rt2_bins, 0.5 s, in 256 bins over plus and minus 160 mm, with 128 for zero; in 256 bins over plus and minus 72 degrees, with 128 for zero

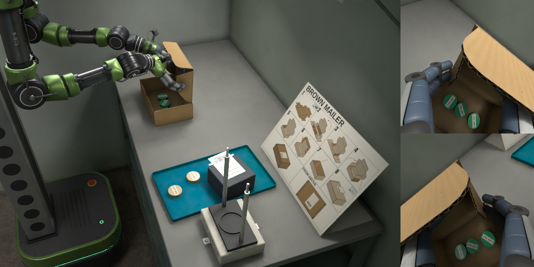R 582 -142 974, 76 -19 -62, -45 -84 -30, 53, tips 0 -35 146, 12 35 147, -12 36 147. L 587 18 973, 76 14 -64, 40 -87 29, 54, tips 0 36 145, 12 -35 147, -12 -36 147. Base. Camera 175 -1364 1814, 28 70 -66, 93 -37 0

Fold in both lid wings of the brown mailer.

0 128 97 126 121 127 149 148 128 128 128 128 128 128 128 128 128 129 159 126 134 124 108 150 128 127 128 128 128 128 128 128 128 128 128 128
